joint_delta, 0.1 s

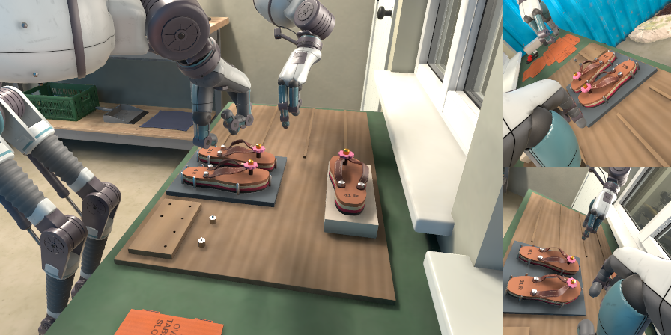R joints 109 69 -85 107 -74 55 145, 680 -285 173, 1 1 -100, 41 91 1, 23, tips 24 28 133, 25 89 135, 9 54 93. L joints 117 38 -102 86 123 -54 -64, 751 66 102, 1 -1 -100, 13 99 -1, 47, tips 21 -12 154, 21 -104 155, 9 -54 93. Torso joints 413. Base. Camera 880 -909 464, -21 86 -47, 97 23 0

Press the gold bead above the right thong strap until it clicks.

R501506503497507510492501t500500500i499500500m500500500 L500500500500500500500501t500500500i501500500m500500500 B500500500
